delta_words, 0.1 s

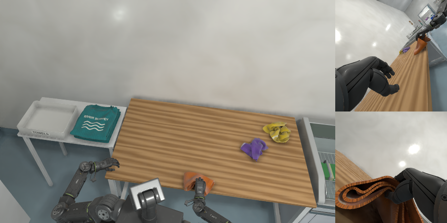R 240 1570 903, 8 62 78, 6 -79 62, 5, tips 13 30 104, 17 50 106, 2 47 107, -11 43 103, -23 41 92. L -281 1525 963, 52 82 24, -74 58 -34, 24, tips 12 -21 104, 18 -58 105, 3 -58 105, -11 -58 102, -23 -60 92. Base. Camera 1651, 2 72 69, 100 -3 0

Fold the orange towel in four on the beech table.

R left 2 up 22 away 10 ccw 1 close 5t504532483i500480491m502487493r501494497l500499500 L right 0 tipaway 0t500500500i500500500m500500500r500501500l500500500 B500500500
